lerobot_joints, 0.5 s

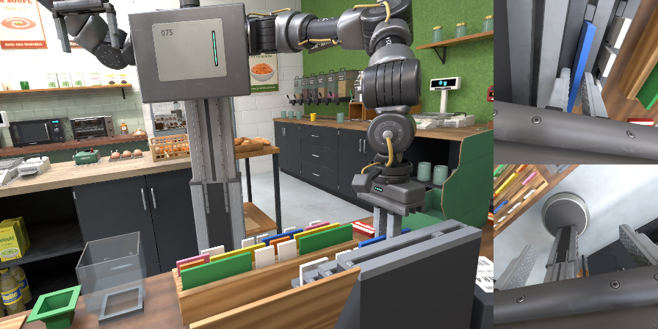R joints 138 35 -91 138 -76 45 -161, 332 -199 599, 0 0 -100, 0 -100 0, 110. L joints 80 42 -116 71 -57 3 55, 553 419 162, 0 -1 -100, -92 -38 0, 17. Torso joints 931. Base. Camera 1046 184 447, -97 -4 -23, -2 100 -8
{"right_j1.pos": 137.6, "right_j2.pos": 34.7, "right_j3.pos": -90.7, "right_j4.pos": 137.6, "right_j5.pos": -75.7, "right_j6.pos": 45.4, "right_j7.pos": -161.2, "right_grip.pos": 100, "left_j1.pos": 80.5, "left_j2.pos": 41.6, "left_j3.pos": -116.2, "left_j4.pos": 71.4, "left_j5.pos": -56.5, "left_j6.pos": 3.4, "left_j7.pos": 54.8, "left_grip.pos": 15, "t1.pos": 930.9, "forward.pos": 0.0, "left.pos": 0.0, "turn_left.pos": 0.0}

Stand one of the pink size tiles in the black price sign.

{"right_j1.pos": 137.7, "right_j2.pos": 34.7, "right_j3.pos": -90.7, "right_j4.pos": 137.6, "right_j5.pos": -75.8, "right_j6.pos": 45.5, "right_j7.pos": -161.3, "right_grip.pos": 100, "left_j1.pos": 83.8, "left_j2.pos": 46.8, "left_j3.pos": -114.6, "left_j4.pos": 84.4, "left_j5.pos": -60.2, "left_j6.pos": -1.2, "left_j7.pos": 60.5, "left_grip.pos": 27, "t1.pos": 930.5, "forward.pos": 0.1, "left.pos": 0.0, "turn_left.pos": 0.0}
